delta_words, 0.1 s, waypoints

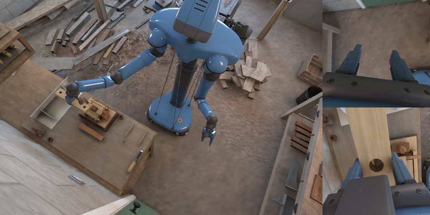R -604 1307 606, -35 94 4, 49 14 86, 60. L 439 1465 336, -2 84 -55, -75 35 56, 60. Base. Camera 2443, 5 92 39, 100 -5 0

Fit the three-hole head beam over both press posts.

R up 1 tipaway 0 close 10 L left 1 up 1 tipaway 0 B481561477
